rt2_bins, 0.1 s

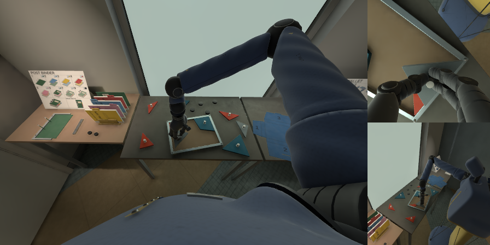R 545 -27 89, 0 -1 -100, -60 80 -1, 2, tips 0 -12 176, 15 9 177, -15 17 178. Base. Camera 131 -11 767, 60 -6 -80, -11 -99 0

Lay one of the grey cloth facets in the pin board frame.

0 128 129 123 128 128 128 255 128 128 128 128 128 128 128 128 128 128 128 128
